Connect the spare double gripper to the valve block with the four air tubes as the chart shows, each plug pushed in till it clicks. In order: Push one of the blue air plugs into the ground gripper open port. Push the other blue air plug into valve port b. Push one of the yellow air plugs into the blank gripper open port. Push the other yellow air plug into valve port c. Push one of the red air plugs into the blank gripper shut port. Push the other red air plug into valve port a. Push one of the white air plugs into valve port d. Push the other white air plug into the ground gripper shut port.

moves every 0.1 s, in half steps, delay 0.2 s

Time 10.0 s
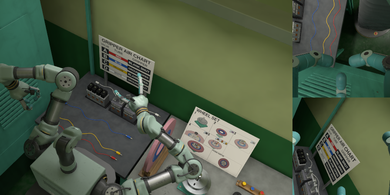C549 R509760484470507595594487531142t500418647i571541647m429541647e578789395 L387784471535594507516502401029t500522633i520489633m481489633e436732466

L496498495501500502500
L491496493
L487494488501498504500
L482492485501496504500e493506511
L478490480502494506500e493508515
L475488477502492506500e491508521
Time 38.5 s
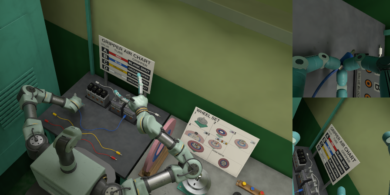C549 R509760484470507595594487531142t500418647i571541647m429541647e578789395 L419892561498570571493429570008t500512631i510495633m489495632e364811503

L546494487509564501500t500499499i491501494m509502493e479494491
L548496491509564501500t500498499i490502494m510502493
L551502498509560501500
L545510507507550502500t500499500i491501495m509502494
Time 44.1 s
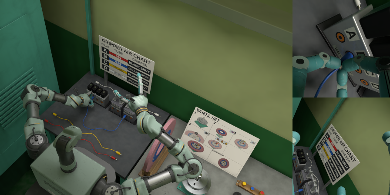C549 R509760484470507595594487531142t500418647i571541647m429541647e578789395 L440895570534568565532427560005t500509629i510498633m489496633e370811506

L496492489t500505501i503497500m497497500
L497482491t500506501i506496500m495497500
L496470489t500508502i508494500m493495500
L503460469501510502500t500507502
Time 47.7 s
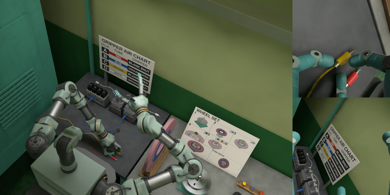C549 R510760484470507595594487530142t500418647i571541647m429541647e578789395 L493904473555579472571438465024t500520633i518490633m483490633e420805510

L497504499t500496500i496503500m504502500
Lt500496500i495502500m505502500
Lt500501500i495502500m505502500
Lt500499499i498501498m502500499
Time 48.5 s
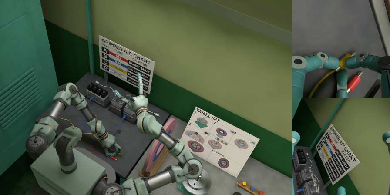C549 R509760484470507595594487531142t500418647i571541647m429541647e578789395 L494906473555579473570438464012t500515631i512494633m487495632e420806510

Li493502496m506501497
L497492499t500497500i493503495m507502496
L497476499
L493454511500490500500t500497499i491503494m508503495
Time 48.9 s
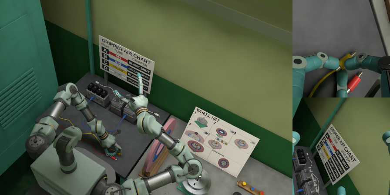C549 R509760484470507595594487531142t500418647i571541647m429541647e578789395 L494906473555579473570439464011t500514631i512495633m488494632e420806510

L484432532501476497500
L474432557502458493500e409484513
L466448575503444490500e380520510
L462472587503436490500t500498500e372552507
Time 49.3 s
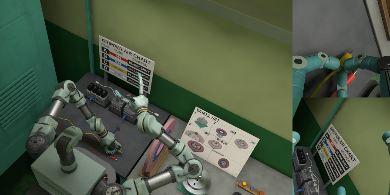C549 R510760484470507595594487531142t500418647i571541647m429541647e578789395 L492897477558578479573438472009t500512631i511495632m488494632e414800511

L459486592503432490500m509503494e382564499
L458492594503432490500t500498500i491502495m509503494
L458492594504430488500
L461492596504430488500
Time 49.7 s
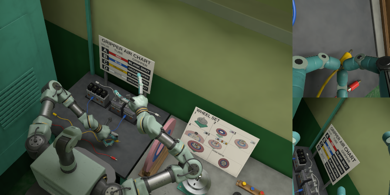C549 R509760484470507595594487531142t500418647i571541647m429541647e578789395 L487894492566575503575434498008t500512631i510495632m488495632e394809511

L461492596504430488500
L463492595504430488500
L462492593505430490500m509502494
L464492592505430490500
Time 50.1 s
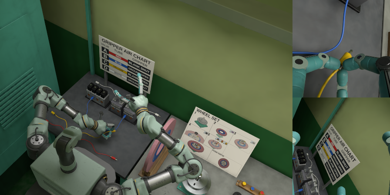C549 R509760484470507595594487531142t500418647i571541647m429541647e578789395 L480893509564571530566430525008t500512631i510495632m488495632e383818508

L464492592505432490500
L469496595505434490500m510502494
L476502596503438490500
L488510588504450492500t500499500i491502494
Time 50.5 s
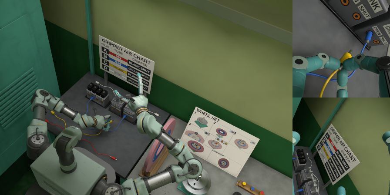C549 R509760484470507595594487531142t500418647i571541647m429541647e578789395 L474892525552567554549426546008t500512631i510495632m488495632e381823507

L500516568502466495500
L503516544501482497500
Li490501494
L502502506
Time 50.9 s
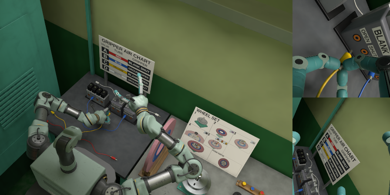C549 R509760484470507595594487531142t500418647i571541647m429541647e578789395 L473895538540565565534424555008t500512631i510495632m488495632e385827507

hold
hold
hold
L506496511507498497500
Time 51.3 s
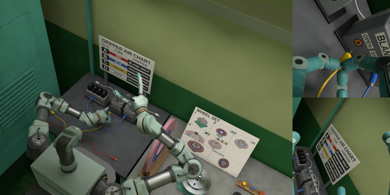C549 R509760484470507595594487531142t500418647i571541647m429541647e578789395 L473895539540565565534424555008t500511631i510495632m488495632e386827507

L511494519511498494500
L515494524511498494500
L515496522507498495500
L513496517t500500501
L510496515m510501494
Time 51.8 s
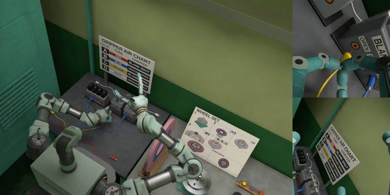C549 R509760484470507595594487531142t500418647i571541647m429541647e578789395 L475895542540561569531420552008t500511631i510495632m488495632e387829507

L509496512
L507494512
L505496507
hold
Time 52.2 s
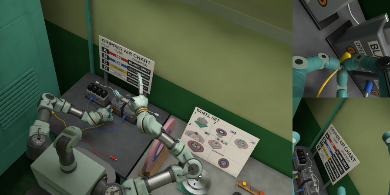C549 R509760484470507595594487531142t500418647i571541647m429541647e578789395 L477895545541560569530420551008t500512632i510495632m488495632e389829507

hold
hold
L505496507t500499499i489502493m511502493
L509494512
L511492517
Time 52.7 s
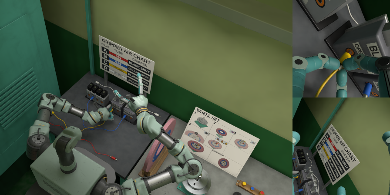C549 R509760484470507595594487531142t500418647i571541647m429541647e578789395 L477895546540560569531420551008t500511632i510494632m488494632e389829507

L511492519t500497497i491505494m509504495
L511492519t500497497m509505494
L512492521
L512492521e517488505
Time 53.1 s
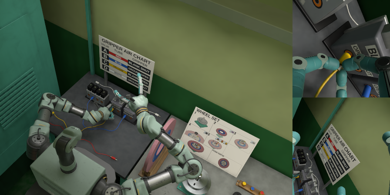C549 R509760484470507595594487531142t500418647i571541647m429541647e578789395 L478895547540560569531420552008t500510630i511494632m488494632e391828507

Lt500499500
L505492509
L500494500t500499500
L495496493
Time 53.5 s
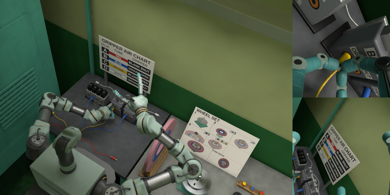C549 R509760484470507595594487531142t500418647i571541647m429541647e578789395 L478895548541561569531420552007t500509629i511493632m488494631e392827508

L491496488
L493496488
L494496489t500498498m509503494
Lt500497498
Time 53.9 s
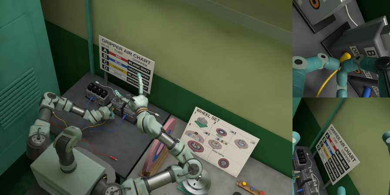C549 R509760485470507595594487531142t500418647i571541647m429541647e578789395 L478895548541560569530420551007t500510630i510495633m488495632e391828507

Li491503493
Lt500499500i491503493m509502494
hold
L497496493i495501497m505501497
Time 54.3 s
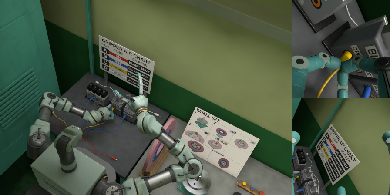C549 R509760484470507595594487531142t500418647i571541647m429541647e578789395 L478895547541559569530420551004t500508628i510497633m488496632e390828507

L495496491i500499500m501500500
L494494489t500502500i501499500m499499500
L495492491t500503500i503498500m497498500
L495484491t500505500i504498500m496498500
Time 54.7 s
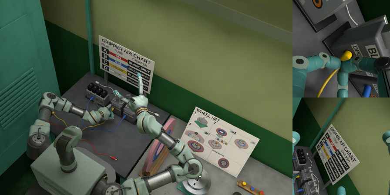C549 R509760484470507595594487531142t500418647i571541647m429541647e578789395 L477894546541560569530420551005t500508629i511496633m488496632e390828507

L495472491t500510502i508494500m493495500
L478462487498494501500t500510503m494495501
L445456484496482500500
L409466480491468499500t500504502i502498500m499497500
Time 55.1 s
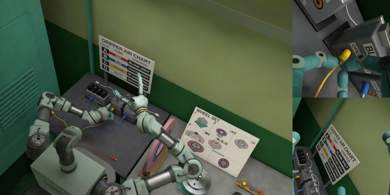C549 R509760484470507595594487531142t500418647i571541647m429541647e578789395 L476891545540560569530420551021t500518630i517491633m482492632e388826507

L382482482489456500500
L368500483489448500500m500499500
L362510485489444500500
L359514488487442499500
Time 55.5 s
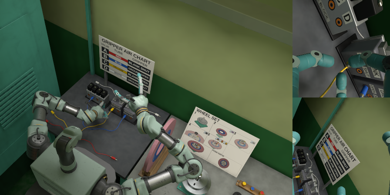C549 R509760484470507595594487531142t500418647i571541647m429541647e578789395 L459888543526563573518423561027t500521632i519490633m481489632e379825506

L359514488487442499500e444496482
L359512488487442499500
L359512488487444500500
L359514488487444500500
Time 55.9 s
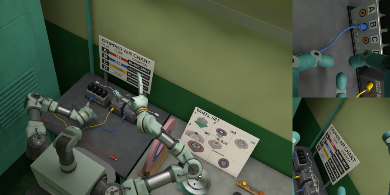C549 R509760484470507595594487531142t500418647i571541647m429541647e578789395 L436890541503569573496427569027t500522632i519490633m481489633e369825502

L358514491487444500500
L357514489487442500500
L357514489487442500500
L364512489487444500500
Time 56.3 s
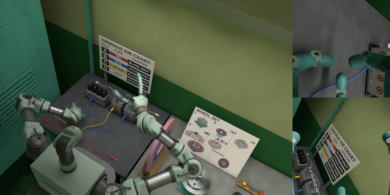C549 R509760484470507595594487531142t500418647i571541647m429541647e578789395 L413893539481574565474432569027t500522632i519490633m481489633e358823498

L371510490489448500500
L390508492489456500500
L417506495491466499500
L449504495496480500500
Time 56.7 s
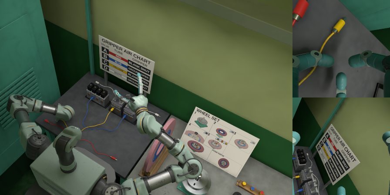C549 R509760484470507595594487531142t500418647i571541647m429541647e578789395 L391896537464578552454437563027t500522632i519490633m481489633e349820493

L475500496498490501500
hold
L499496496500498500500
hold
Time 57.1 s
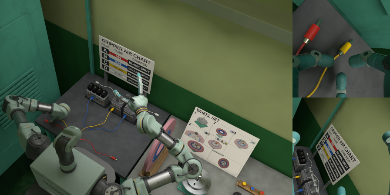C549 R509760484470507595594487531142t500418647i571541647m429541647e578789395 L384897537460579547449438560027t500522632i519490633m481489633e347819492

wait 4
L502496499
hold
hold
L501496497
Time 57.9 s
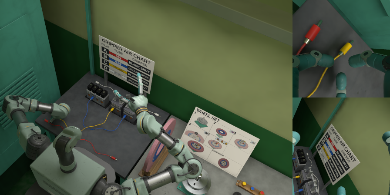C549 R509760484470507595594487531142t500418647i571541647m429541647e578789395 L384897537460579546448439560027t500522632i519490633m481489633e347819492

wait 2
L495506504500498500500
L488518513500496500500
L479532525500494500500
L475540531500492500500
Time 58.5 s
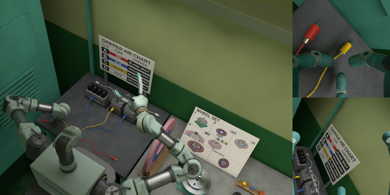C549 R509760484470507595594487531142t500418647i571541647m429541647e578789395 L383898538459579546448439559027t500522632i519490633m481489633e347819492

L478536527500492500500
L482528520t500496500i496502500m504502500
L489518510502496499500t500495500
L495510504t500495500i495502500m504503500
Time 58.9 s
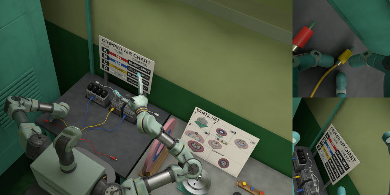C549 R509760484470507595594487531142t500418647i571541647m429541647e578789395 L380904542457579544445439557026t500521632i518490633m482489633e349822492

L499506498t500496500i495502500m504503500
Lt500497500i496502500m504502500
L501502497t500496500i496502500m505502500
Lt500501500i495502500m505502500
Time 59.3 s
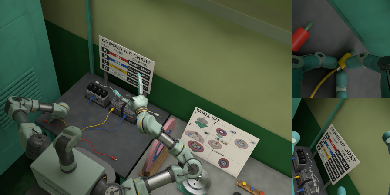C549 R509760484470507595594487531142t500418647i571541647m429541647e578789395 L379905543457579544445438556014t500515633i513493632m487493633e349822493

Lm505502500
Lt500499499i498500498m502501498
Lt500496498i495501496m504502496
Lt500494497i494502495m506502495
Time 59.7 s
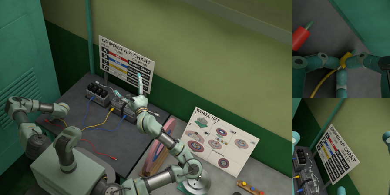C549 R509760484470507595594487531142t500418647i571541647m429541647e578789395 L379906543457579544445438556011t500516632i511495633m489495634e349823493

Li493502495m507503495
Li492503494
L500492496m508504494
L500478496t500497500
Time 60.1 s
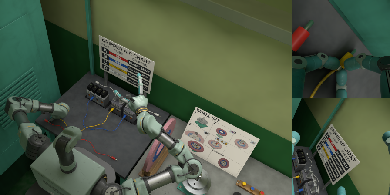C549 R509760484470507595594487531142t500418647i571541647m429541647e578789395 L379906543457579544445438556009t500513630i511495633m489494633e349823493

L512456498501508502500e497478503
L531432503503520501500
L555430505507534502500t500499500m509502494
L577446508509548501500i492503495
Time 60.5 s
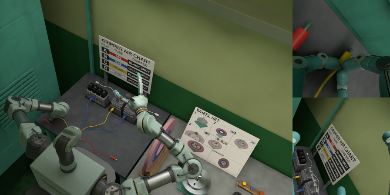C549 R509760484470507595594487531142t500418647i571541647m429541647e578789395 L381901543459579546447438558008t500511631i511495632m489495632e348820493

L593468508510556503500
L598482511510562503500
L600490510511562500500i491503494
L598492511511564500500
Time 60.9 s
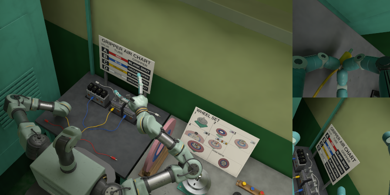C549 R509760484470507595594487531142t500418647i571541647m429541647e578789395 L395894546473576559466435568008t500511631i511495632m489495632e349819493

L598492511511562500500
L598492511511564500500i491502494m510501494
L598492511511562500500
L599492512511564500500
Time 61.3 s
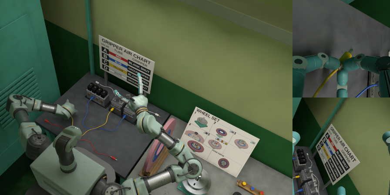C549 R509760484470507595594487531142t500418647i571541647m429541647e578789395 L411893548495572569491431572008t500511631i511495632m489495632e351821495

L599492512511564500500
L599492514511564500500
L596496518511560500500t500500501m510501493e530498519
L594502525511556500500e541500523
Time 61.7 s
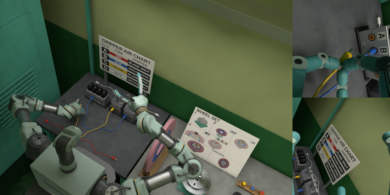C549 R509760484470507595594487531142t500418647i571541647m429541647e578789395 L428893551520568570516427566008t500511631i511495632m489495632e354821496

L581510530509544501500
L558516530506530500500
L536514521
L515508512m510500494
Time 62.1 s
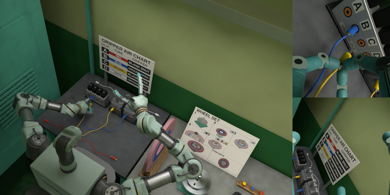C549 R509760484470507595594487531142t500418647i571541647m429541647e578789395 L442894555538565566533424556008t500512632i511495632m489495632e360822499

hold
Lt500496497i491504495m509504495
hold
hold
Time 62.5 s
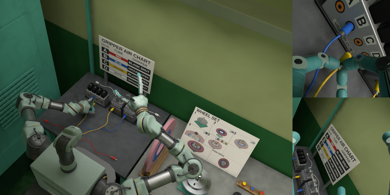C549 R509760484470507595594487531142t500418647i571541647m429541647e578789395 L444895557540564565534424555008t500512632i511495632m489495632e362822500

L505494509502498499500
L511492519506496498500t500497499
L515490524i490503494m510503494
L514494520
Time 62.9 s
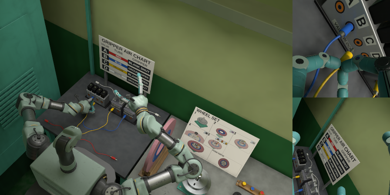C549 R509760484470507595594487531142t500418647i571541647m429541647e578789395 L444895558540564566533423554005t500509629i511497633m489497633e362823500

L513494517t500498500
L510496515
L509494514
L509496512
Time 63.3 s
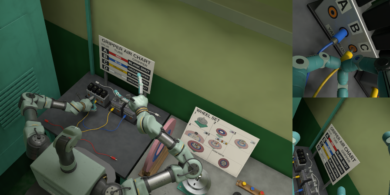C549 R509760484470507595594487531142t500418647i571541647m429541647e578789395 L447895562539563567532422554005t500508630i511496633m489497633e365823502

Lt500498499
hold
Li489504493
hold
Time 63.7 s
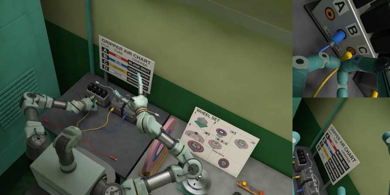C549 R509760484470507595594487531142t500418647i571541647m429541647e578789395 L447895563539563567532422554004t500508630i511496633m489496633e366823502

hold
Lm511504493
hold
L503494503t500498499i488504492m512504492
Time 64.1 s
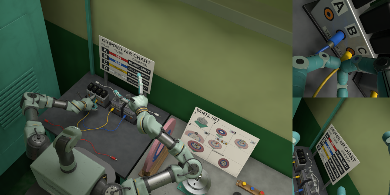C549 R509760484470507595594487531142t500418647i571541647m429541647e578789395 L448895564539563567532422554004t500508630i511496633m489496633e367823502

L505494507t500497499
L509492512
L511492517m512505492
L514492520i488505492
L515492522
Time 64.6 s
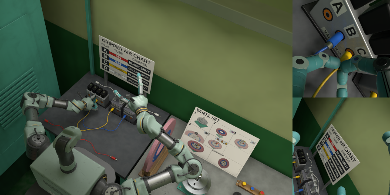C549 R509760484470507595594487531142t500418647i571541647m429541647e578789395 L448895564539563567532422554004t500506629i511495634m489495634e367823503

L515490522
L511492519
L509492514
L505494507
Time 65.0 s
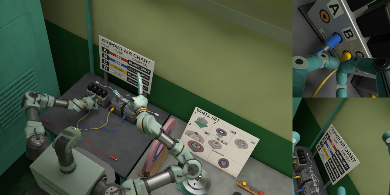C549 R509760484470507595594487531142t500418647i571541647m429541647e578789395 L449894566539563567532423554004t500505629i511494633m489494633e369823503

L500496500
L495496493
L494496489
hold
Li487505491
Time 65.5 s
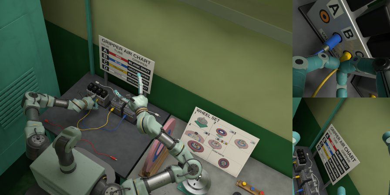C549 R509760484470507595594487531142t500418647i571541647m429541647e578789395 L449895565539563567532422554004t500506629i511495634m489495634e368823503

Li487505491
Lt500497499m513505491
hold
hold
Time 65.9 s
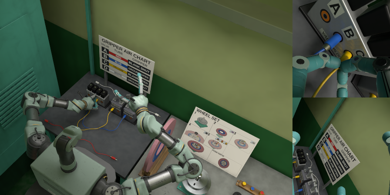C549 R509760484470507595594487531142t500418647i571541647m429541647e578789395 L449895565539562567532422554003t500507630i511496634m489496634e367823503

L497496493t500501500i492502493m508502493
L496496489t500509502i501497496m499497496
L493494488t500515504i508493498m492493498
L493488488t500513502i509492499m491492499
L494476489i509493501
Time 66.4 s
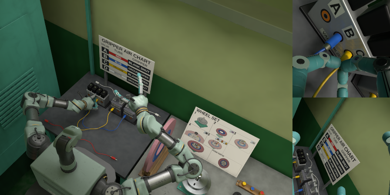C549 R509760484470507595594487531142t500418647i571541647m429541647e578789395 L448895564539563567532422554008t500512631i511496632m489495632e367823502

L496464482500502500500i507494501
L504458454499516503500m499500501
L516460417498532505500i500500501
L530476384496550508500i498502500
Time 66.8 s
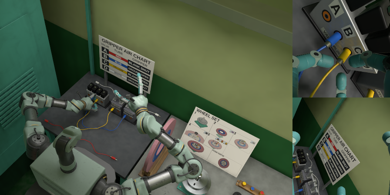C549 R509760484470507595594487531142t500418647i571541647m429541647e578789395 L447891562540562567532422553030t500522633i521487633m481489632e364821502

L541492363497560510500
L547506357497566510500
L550512353497570510500
L552514353495570510500
